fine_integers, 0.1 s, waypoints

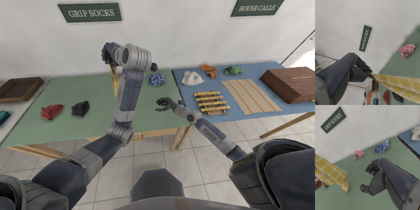R 519 -62 952, 18 90 -41, 98 -19 0, 44, tips 15 17 125, 21 76 125, 4 77 126, -12 77 121, -28 79 109. L 568 137 1229, 31 63 -71, -90 -4 -43, 0, tips 12 -46 123, 21 -49 125, 4 -52 126, -13 -47 122, -28 -49 109. Base. Camera 108 -10 1492, 61 -7 -79, -12 -99 0
51898,-6166,95208,-16812,-13811,-10922,4416,1516,1714,12453,2084,7583,12525,403,7678,12559,-1210,7658,12135,-2764,7862,10932,56819,13713,122877,-18377,15087,2218,0,1167,-4599,12331,2090,-4949,12538,430,-5223,12617,-1275,-4693,12189,-2766,-4899,10897,0,0,0

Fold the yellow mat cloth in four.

51886,-6150,95215,-16948,-13690,-10947,4517,1513,1699,12450,2087,7615,12574,397,7630,12545,-1293,7580,12161,-2712,7907,10892,56801,13734,122889,-18443,15087,2210,0,1882,-7520,10765,1902,-2992,11612,489,-4147,12070,-1275,-4687,12189,-2793,-4893,10873,24,-6,-1
